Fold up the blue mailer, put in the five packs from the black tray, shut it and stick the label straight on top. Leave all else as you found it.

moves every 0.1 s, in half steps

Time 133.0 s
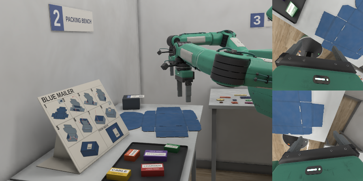C511 R557563674501600499487501599110e647507700 L549570551500600500487500599110e569526461

R504498498 L502498499
E510499
E535497
E569495
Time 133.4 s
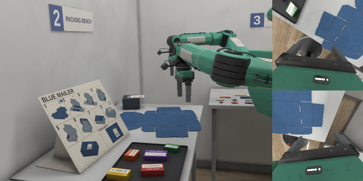C511 R557563674501600499487501599110e647507700 L549570551501600500487501599110e569526461

E599493
E615492
E611492
E588494
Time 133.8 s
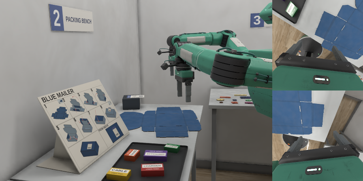C511 R557563674501600499487501599110e647507700 L549570551501600500487501599110e569526461

E554496
hold
hold
hold
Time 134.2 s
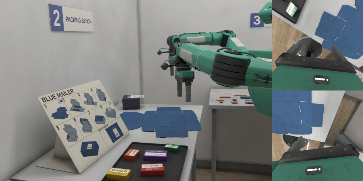C511 R557563674501600499487501599110e647507700 L549570551501600500487501599110e569526461

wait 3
R502496498 L502496498
R502486498e496490501 L502486498e500490502
R502468498e496474501 L502470498e500472502
R502454498e496462501 L503456497e500460502
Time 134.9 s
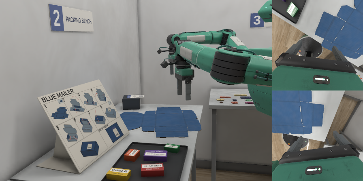C511 R557561674501600499487501599110e647504700 L549568551501600500487501599110e569523461

R502450498e496458501 L503452497e500458502
R502456498e496458501 L502456498e500460502
R502468498e496466501 L502468498e500468502
R502484498 L502486498
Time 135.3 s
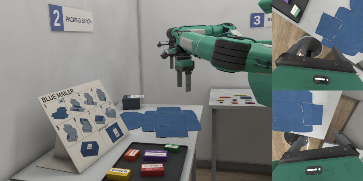C511 R557551674501600499487501599110e647495700 L549559551500600500487500599110e569515461

hold
hold
hold
hold
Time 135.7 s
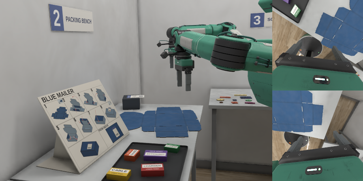C511 R557550674501600499487501599110e647495699 L549558551501600499487501599110e569514461

B500499499
B497492493
B491479481
B485466468
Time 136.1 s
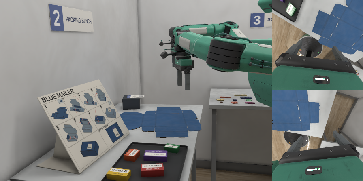C511 R563550684501600500491500600110e652495704 L551558561501600500491500600110e568514468

B480456459
B477450454
B477450454
B480455457
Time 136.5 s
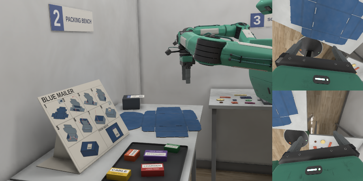C511 R591551722501600499504501600110e680495727 L562558602500600499504501600110e566514504

B485466467
B490478478
hold
hold
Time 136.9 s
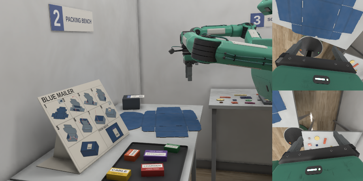C511 R603550733501600499509501600110e695494737 L567558615500600499510501600110e566514522

hold
hold
hold
hold
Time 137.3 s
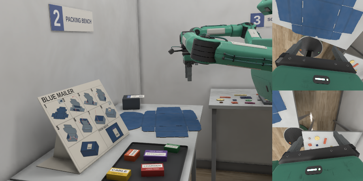C511 R602550733501600499509501600110e695495737 L567558615500600499510501600110e566514522

hold
hold
hold
hold
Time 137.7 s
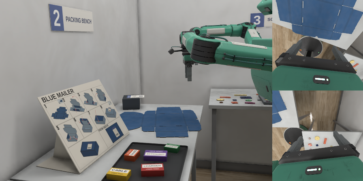C511 R602550733501600499509501600110e695495737 L567558614500600499509501600110e566514522

L502528464500500500460
L498558428500500500460
L496570414502500500460
L498570414500500500460
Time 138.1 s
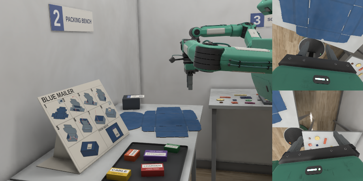C511 R602550733501600499509501600110e695495737 L566570600500600500510500600049e566521509

L500570418500500500460
L500570418500500500461
L498570416
L498568416
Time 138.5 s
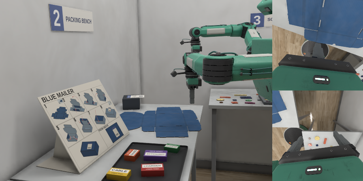C511 R602550733501600499509501600110e695495737 L565586582500600500510500600000e569530491

L498570416
L498568418e532530428
L500570416500498502500e538530426
L500562422e538528436
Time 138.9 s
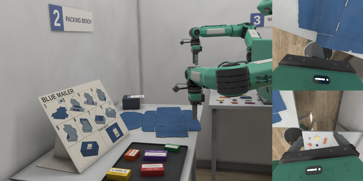C511 R602550733501600499509501600110e695495737 L565601565500600500509500600000e576538475

L500540450500500500500e524516462
L500514482
hold
hold
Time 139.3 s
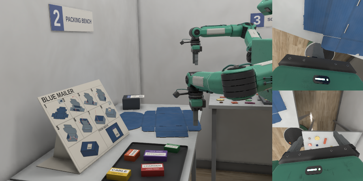C511 R602550733501600499509501600110e695495737 L565605561500600500509500600000e580540469

hold
hold
L504498498
hold
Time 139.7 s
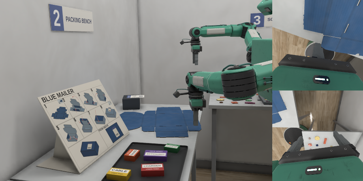C511 R602550733501600499509501600110e695495737 L565604561500600500509500600000e580540469

L502498498
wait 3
R502506498498502500500
R504518496498504500500e498520510
R504530494496506500500e498538516 L502498498
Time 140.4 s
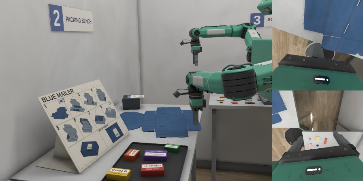C511 R602552733501600498511502599110e695497738 L565604561500600500509500600000e580539469

R504544492494508500500e496550518
R500556484490510498500e490558520
R494564476490512498500e484574524
R488572464490510498500e474584524
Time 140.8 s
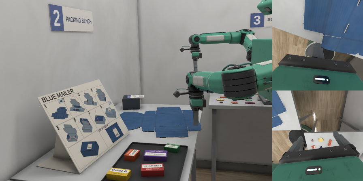C511 R602564730502600491518508598110e694509742 L565604561500600500509500600000e580539469

R480574450490508498500e466590522
R472574436490506496500e450594520
R462572424492504496500e436588514
R456566414496500498500e428582508
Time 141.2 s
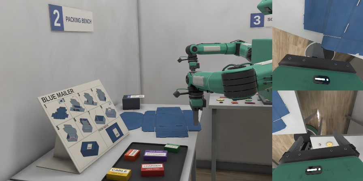C511 R595581717504599484523514596110e684527746 L565604561500600500509500600000e580539469

R454558402498498498500e414578504
R454544398500496498500e406562496
R452532394504494500500e398546490
R456524396506492502500e398532484
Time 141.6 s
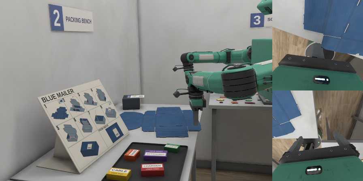C511 R585592695506599485521514597110e665541746 L565604561500600500509500600000e580539469

R462514400508490504500e402520480
R468508408510490506500e408514476
R472502420510492506500e414502474
R478500432510494506500e428498476
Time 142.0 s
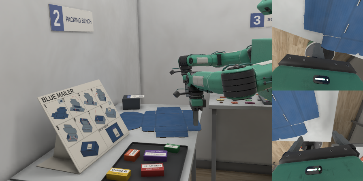C511 R577594676504600493513507599110e645544741 L565604561500600500509500600000e580539469

R482498444510494506500e438494478
R488496458508494504500e450492480
R494496470506496504500e466492486
R498496482e480492492
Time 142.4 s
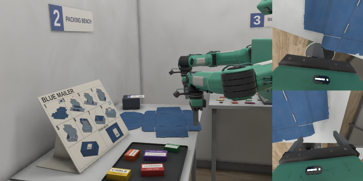C511 R574594666501600499509500600110e634542737 L565604561500600500509500600000e580539469

hold
R500498498500500500500
R500498500
R502498500
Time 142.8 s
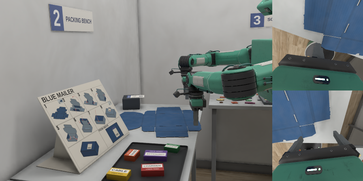C511 R573594666500600500509500600110e633542737 L565604561500600500509500600000e580539469

hold
hold
hold
R504496498
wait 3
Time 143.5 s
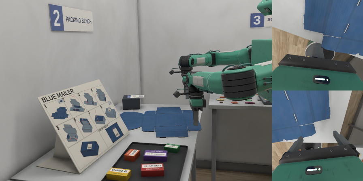C511 R574594665500600500509500600110e634541737 L565604561500600500509500600000e580539469

R502516500500500500460 L500502500
R502534498500500500460 L500506502
R502540498500500500460 L502508502
R502540498502500502460 L502508502
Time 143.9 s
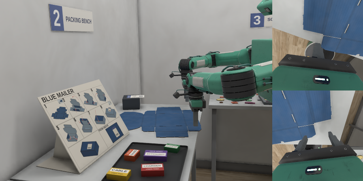C511 R574600665500600500509500600069e634544737 L565606561500600500509500600000e580540469

R504540498500500502460 L502510502
R504540498500500500460 L502514502
R502546500500500500472 L502528500
R502548498 L500542500
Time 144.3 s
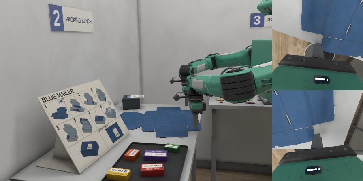C511 R574609665500600500509500600000e634547736 L565610561500600500509500600000e579542470

R502538498 L500538500
R502522500 L502524500
R500508500
hold
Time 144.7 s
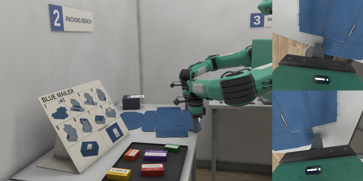C511 R574614665499600500509500600000e634549736 L565614562500600500509500600000e579545471

hold
R498506494 L500508508
R498504488 L500504514
R496502488 L500500516
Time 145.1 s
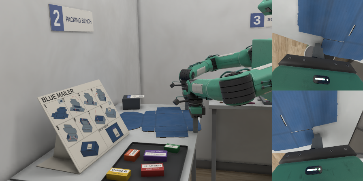C511 R574614665500600500509500600000e633550735 L565614562500600499509501600000e579545472

R498498490 L502496512
R500486492500500502500 L502484506500500502500
R500470490504500502500 L502470506498500502500
R500458484508500500500 L504458512494500502500
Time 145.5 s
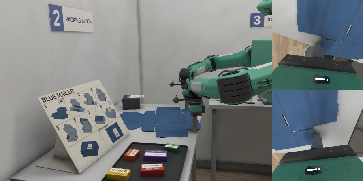C511 R574612664500600503509497600000e632549735 L564611564500600498509502600000e578543473

R502454480510500500500 L504454516490500502500
R500464480508500500500e468484484 L504462518490500500500
R500478486506500500500 L502478514494500500500
R502504506498500500500 L500504492504502500500
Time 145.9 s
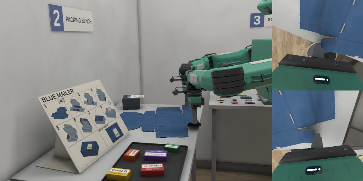C511 R574604662501599511509489599000e626546732 L565604566499599490509510599000e574538479

R504528526488500502500 L500530470512502500500
R504544522486500502500 L500544472514500500500
R504544506486498502500 L502546490514500500500
R500528494490498502500 L500528506510500500500
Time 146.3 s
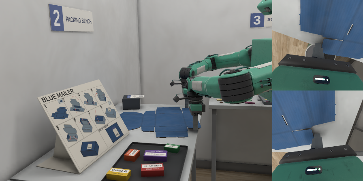C511 R574613665500600502509498600000e633549736 L565612562500600499509501600000e579544471

R498502488490500502500 L502504512510500500500
R500480486478500502500 L502480512524500498500
R504470488462500502500 L504468510540500496500
R502462478452500504500 L506462518548500496500
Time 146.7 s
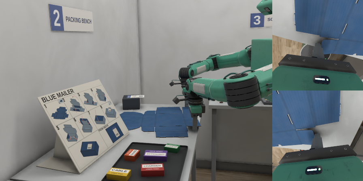C511 R574611663499599485509516598000e639548738 L565610565502599516509484598000e583546465

R500458468448500506500 L504460528552500496500e544516448
R498462456458500504500 L504464542542500496500e524512472
R496470448472500502500 L504468552528500498500e498510506
R494478442 L506478558e476506532
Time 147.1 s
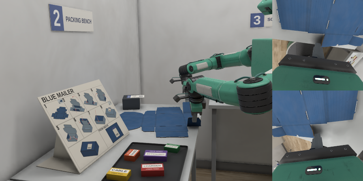C511 R573603654496589455508545589000e645548740 L565602573504589545508455589000e588548459

R496486440498500500500 L506486560502500500500
R496498438504500500500 L506498558496500500500
R496510442506500500500 L506510554494500500500
R498520448510500500500e444512470 L506520550490500502500
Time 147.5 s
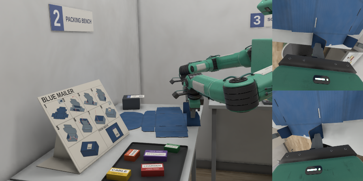C511 R572602642496590457508544590000e635551736 L566601586504590543508456590000e581549470

R498526456516500500500e442508468 L506526542484500502500
R498530466522500500500 L506532532478500502500
R498532476524500498500 L504534524476500504500
R500530484524500498500 L502528514478500504500
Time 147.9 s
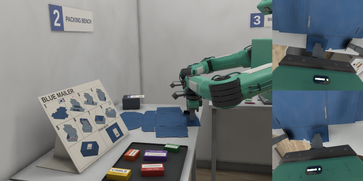C511 R571609634497596471509530595000e623553729 L567608594503596529509471595000e573549485

R502522490520500498500 L502520508482500502500
R502510494 L504510502490500500500
hold
L502500498
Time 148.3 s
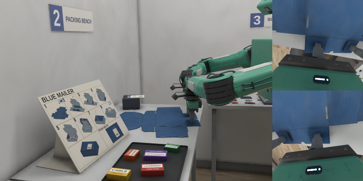C511 R571612633498598479509521597000e618554725 L567611595502598521509479597000e571548490

R502500498500500500500
hold
hold
hold
R502450502510500500500 L500448496488500502500
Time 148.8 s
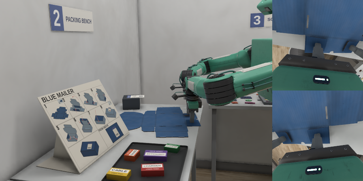C511 R571612633498598480509520597000e618554725 L567611595502598521509479597000e571549490

R500404506520500498500 L496404492478500502500
R492408508520500498500 L490406492480500502500
R478440510516500498500 L476440492484500502500
R444468522514500498500e470474478 L440470486486500502500
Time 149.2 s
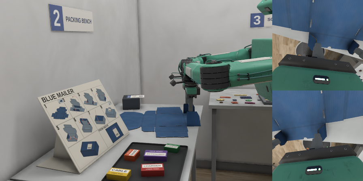C511 R568595635499600493509507599000e611545721 L564594593500600507509493599000e568536496

R414488536512500498500e472478478 L408490478488500500500
R402500552510500500500 L394502464492500500500
R402506564506500500500 L394508450496500502500
R408508574 L398508440
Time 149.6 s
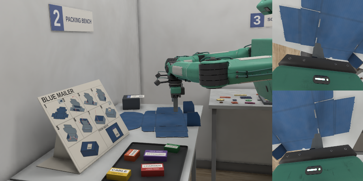C511 R548595646501600500509500600000e607542718 L542594586501600501510499600000e568534496

R414508578 L400510436
R412510582 L398512434
R414514580e486500486 L402514436
R420530570e478502478 L410528442
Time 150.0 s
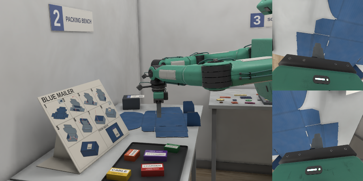C511 R529598663501600500509500600000e605542717 L520597573500600501510499600000e569536492

R432540558 L424542454
R460530534 L456532474498500502500
R486510512 L486510492
hold
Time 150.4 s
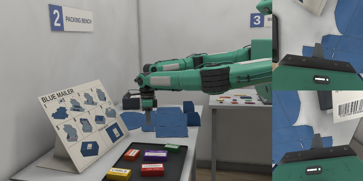C511 R519604671501600500509500600000e603544714 L509604566500600500509500600000e569539494

hold
hold
hold
hold
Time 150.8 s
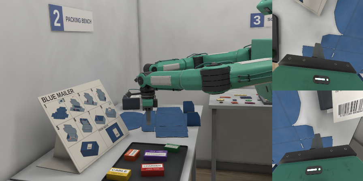C511 R519604671500600500509500600000e603544714 L509603566500600500509500600000e569539494

R502498498 L502498500
hold
hold
R500518498 L500520500
R500538498 L502540500
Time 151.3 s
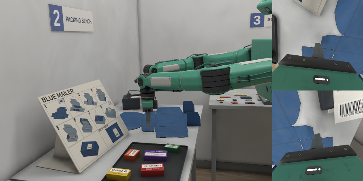C511 R519606671500600500509500600000e603545713 L509605567500600500509500600000e569540494

R500548498 L502548500
R498542496 L502542502
R500526490 L504526508500498500500
R500508484 L504510514
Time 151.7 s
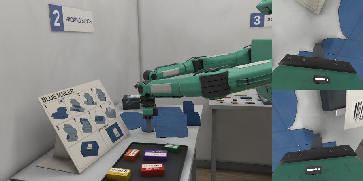C511 R519614669500600500509500600000e602549712 L510614568500600500509500600000e569544496

R502500486 L502500512
R502496490 L502496506
R502484490502500500500 L502484506
R502470488504500500500 L504470508498502500500
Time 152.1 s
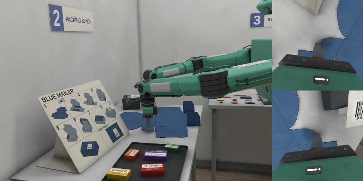C511 R519613669500600502510498600000e601549711 L509612568500600498509502600000e568543497

R502458484506498500500 L504458514494502502500e492474522
R500454480508498500500 L506454518490500502500e488468534
R500462478510500500500 L504460520490500500500
R500476482508500500500 L504478514494500500500
